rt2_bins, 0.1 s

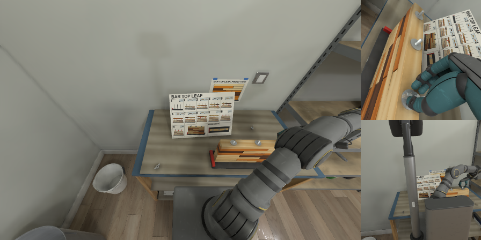R 335 -340 225, -1 0 -100, 42 91 0, 12, tips 12 27 104, 18 51 105, 4 54 105. Base. Head 0 47. Camera 19 157 713, 68 0 -73, 0 -100 0

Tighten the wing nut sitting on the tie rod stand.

0 128 128 128 127 128 106 255 128 131 126 128 126 127 128 127 127 128 128 128 128 128
